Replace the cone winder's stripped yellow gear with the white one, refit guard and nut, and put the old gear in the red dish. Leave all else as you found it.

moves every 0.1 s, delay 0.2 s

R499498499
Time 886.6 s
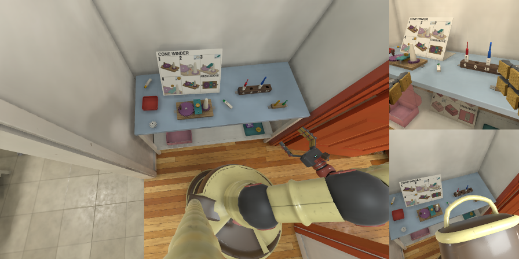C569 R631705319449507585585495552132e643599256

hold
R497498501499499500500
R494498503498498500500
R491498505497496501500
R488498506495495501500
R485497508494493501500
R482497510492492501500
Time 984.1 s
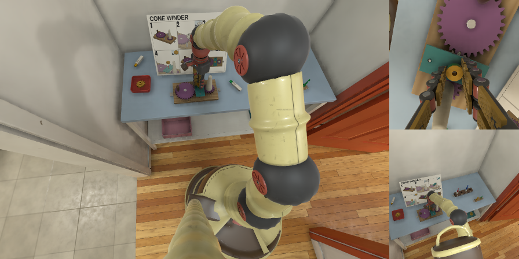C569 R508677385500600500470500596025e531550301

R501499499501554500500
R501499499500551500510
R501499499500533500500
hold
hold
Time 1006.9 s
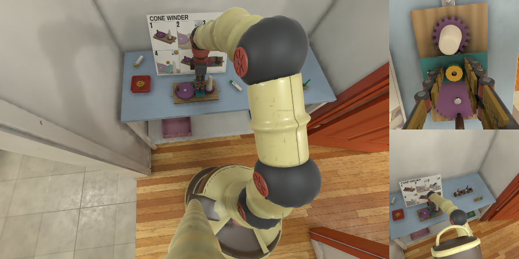C569 R508678385501600500526500403036e531550300

R501498499500465500500
hold
R501498499500498500500
R501498499e498498505
Re498500504
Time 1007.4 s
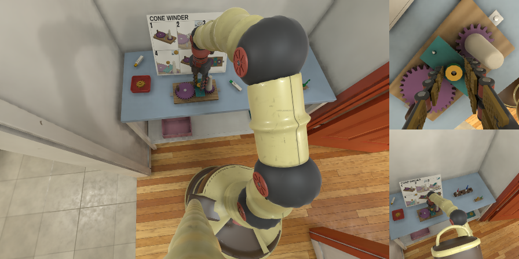C569 R508678385500600500578499438036e532550300

hold
R500498499501500500465
hold
hold
hold
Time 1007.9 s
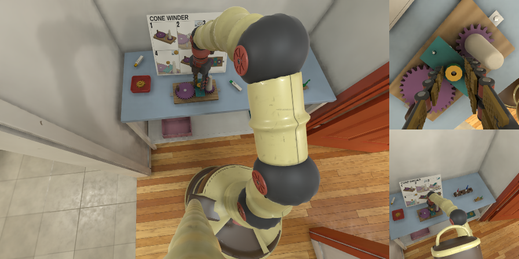C569 R508678384500600500578500438036e531550300

hold
hold
hold
hold
R501498498500504500500
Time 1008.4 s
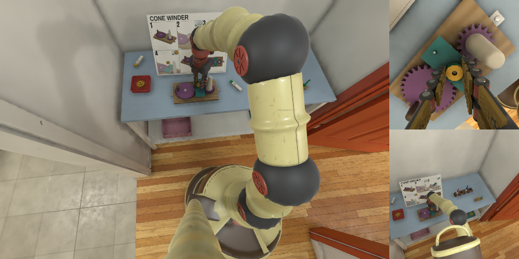C569 R508678385500600501578500438026e532550300

R502498498500524500500
R502498498500546500500
R502498498500557500500
R501498498500559500500
R501498498500560500500
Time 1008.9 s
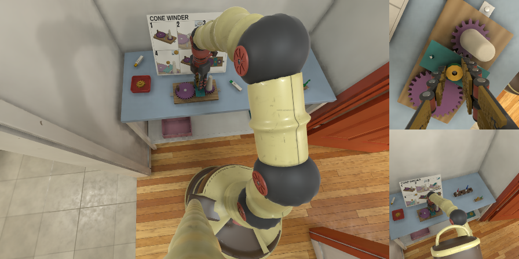C569 R508678384500600500545500411025e532550300

R501498498500560500500
R501498498500560500500
R501498498500560500500
R501498498500560500500
R501498498500559500500
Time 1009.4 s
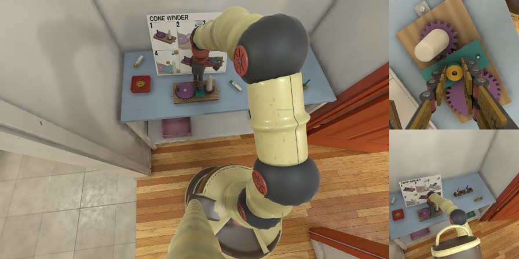C569 R508678384500600500443500418025e532550300

R500498498500559500500
R500498498500560500500
R500498498500560500500
R500498499500560500500
R500498499500560499500
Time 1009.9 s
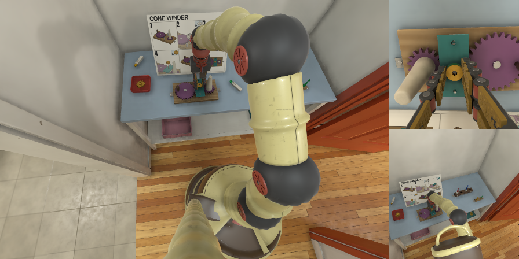C569 R508678384500600500401500510025e532550300

R500498499500560499500
R500498499500559500500
R500498499500559500500
R500498499500559500500
R501498499500559500500
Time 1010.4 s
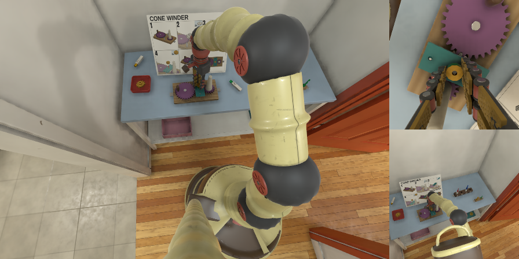C569 R508678384500600500462500592025e532550301

R501498499500559500500
R501498500500555500510
R501498499500535500500
R501498499500514500500
hold
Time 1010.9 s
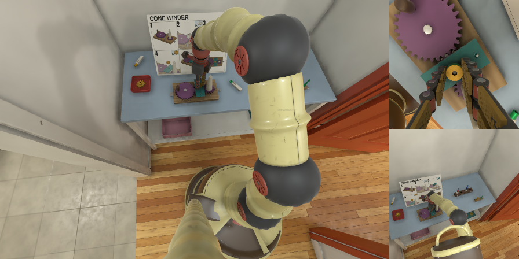C569 R508678384499600500558500581025e532550300

hold
hold
R500498499500496500500
R501498499500476500500
R501498499500454500500
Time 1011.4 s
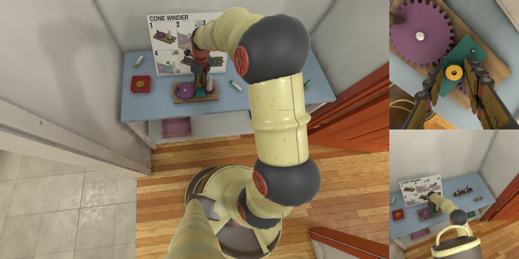C569 R508678384500600500563500578036e532550300

R501498499500443500500
R500498499500441500500
R500498499500441500500
R501499499500441500500
R501499499500441500500
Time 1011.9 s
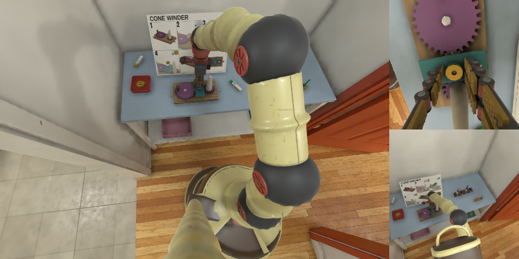C569 R508678385500600500481500598036e532550301

R501498499500441500500
R500498499500441500500
R501498499500441500500
R501498499499441500500
R501498499499441500500
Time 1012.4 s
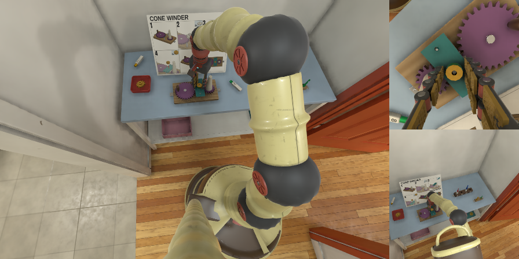C569 R508678385500600500405500530036e531550301

R500498499500441501500
R500498498500441501500
R501498498500442500500
R501498499500442500500
R500498500500441500500
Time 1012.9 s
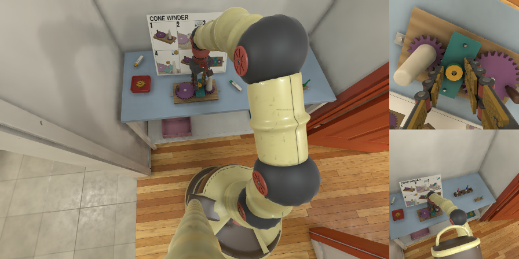C569 R508678384500600500428500431036e532550301

R501498499500441500500
R501499499500441500500
R501498499500441501500
R500498499500441501500
R500498499500445500500
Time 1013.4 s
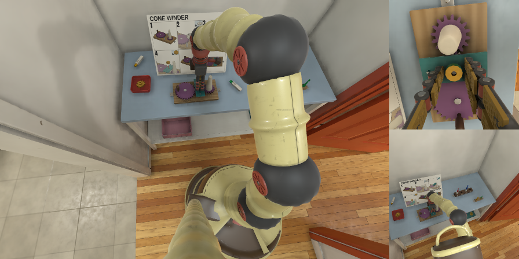C569 R508678385501600500526500403036e532550301

R500498498500465500500
R501498499500486500500
R501498499
hold
R500498499501501500465
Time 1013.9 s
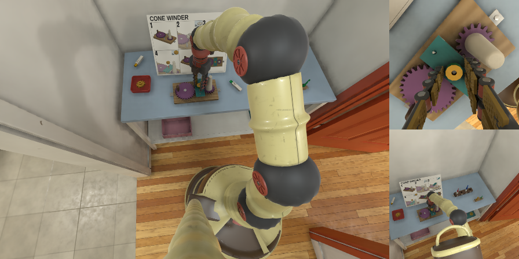C569 R508678385500600500579499438036e532550301

hold
hold
hold
R501499499
hold
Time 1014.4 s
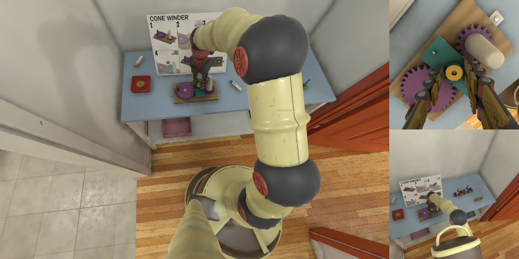C569 R508678385501600501578500437030e531550300

hold
hold
R501499498500504500500
R502499498500524500500
R502499498500546500500
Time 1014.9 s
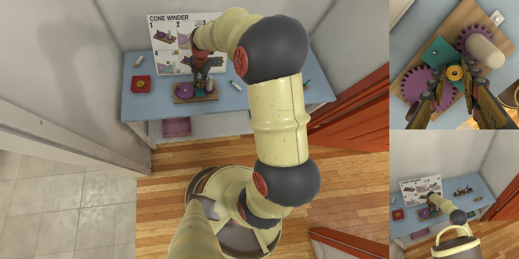C569 R508678385500600501578500437026e532550300

R502499498500558500500
R501499498500560500500
R501499498500561500500
R501499498500561500500
R501499498500561500500
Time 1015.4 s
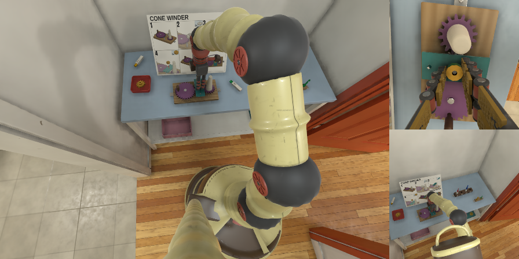C569 R508678385500600500503500400025e532550300

R501499498500560500500
R501499498500560500500
R501499498500560500500
R501499498500560500500
R500499498500560500500
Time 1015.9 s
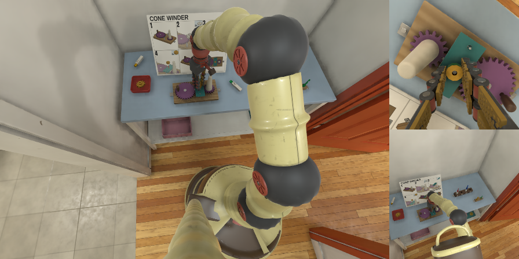C569 R508678385500600500412500452025e532550301

R500499499500560500500
R500499499500560499500
R500499499500561499500
R500499499500558500500
R500499499500547500500
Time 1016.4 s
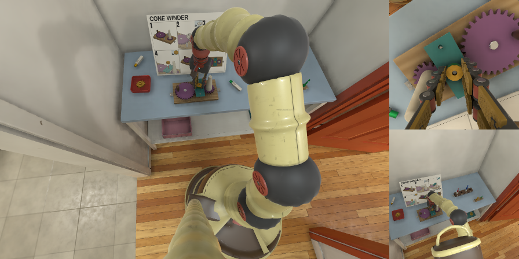C569 R508678385500600500417500556025e531550301

R501498499500536500500
R501498499500530500500
R501498499500528500500
R501498500500527500500
R501498500500528499500
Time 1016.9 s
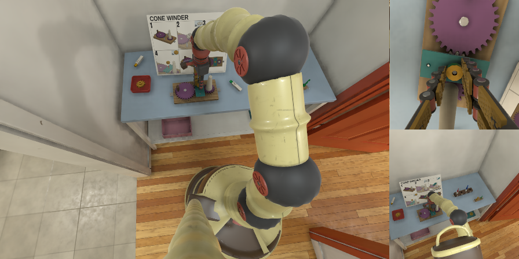C569 R508678384499600500477500597025e532550300

R501498500500528499500
R501498500500527500500
R501498499500500500500
hold
hold
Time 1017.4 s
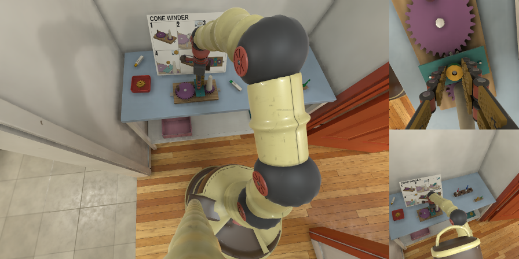C569 R508678385500600500522500597025e532550301

hold
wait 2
R501498499500503500500
R501498499500506500500
R501498499500508500500
R501498499500507500500
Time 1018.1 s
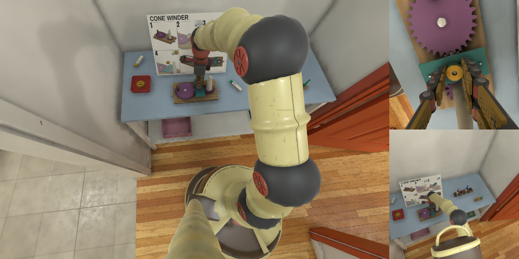C569 R508678384500600500513500599025e532550301

R501498499500505500500
hold
hold
R501498499500501500511
hold
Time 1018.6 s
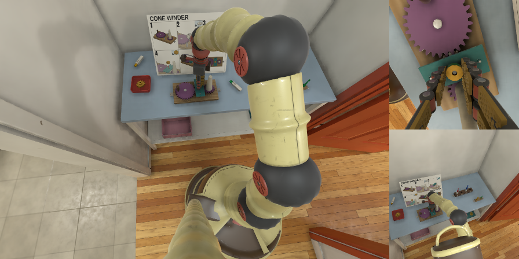C569 R508678384500600500522500598025e532550300

hold
hold
hold
hold
R500496499
R500481499
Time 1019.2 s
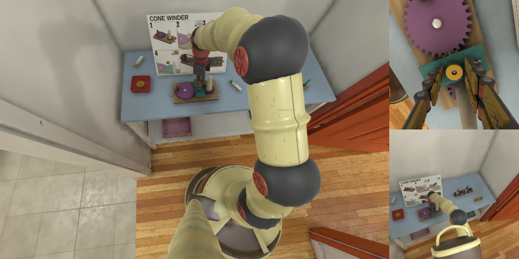C569 R508678384500600500523500597037e532550301

R501464499
R501449500
R501445498501500500534
R501452493505500501500
R502462487510500503500
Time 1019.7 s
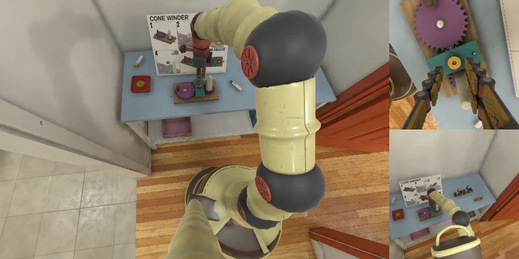C569 R508660384500600501523500597037e534544293

R503473480514500505500
R503480477517500506500
R503484475518500506500
R503484475519500506500
R503483475519500506500
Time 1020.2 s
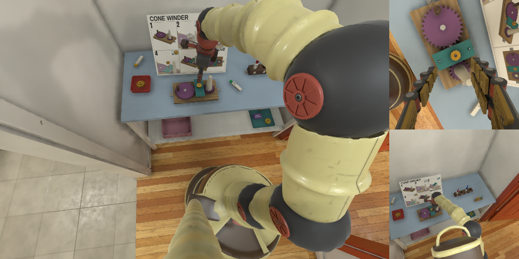C569 R509647375492596526524476594067e541532268

R503484476518500506500
R502486480515500505500
R502490484511500504500
R501494491506500502500
hold
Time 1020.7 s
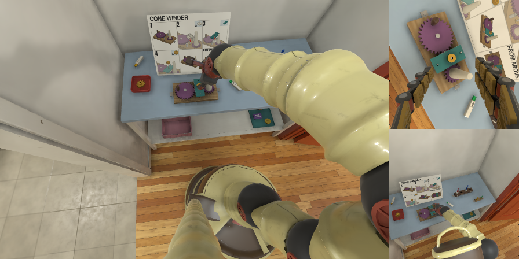C569 R509640365483583554527452583071e548529243

hold
hold
hold
hold
hold
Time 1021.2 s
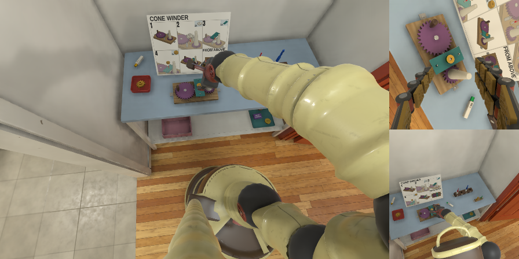C569 R509640364483582555527451582071e548529241

R501498499
hold
hold
hold
hold
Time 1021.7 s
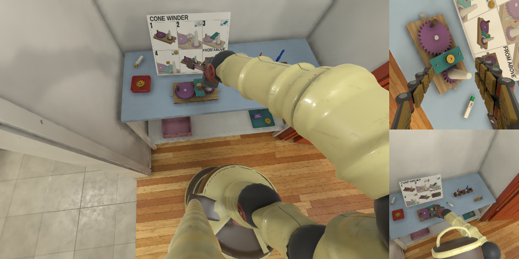C569 R509640364483582555527451583071e548529241

hold
hold
hold
hold
hold
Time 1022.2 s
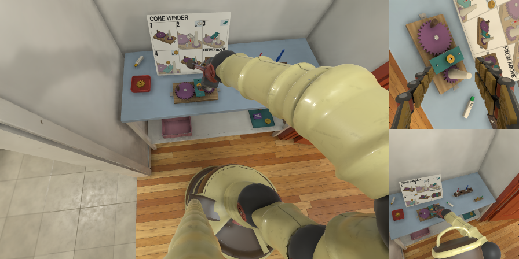C569 R509640364483582555527451583071e548529241

done
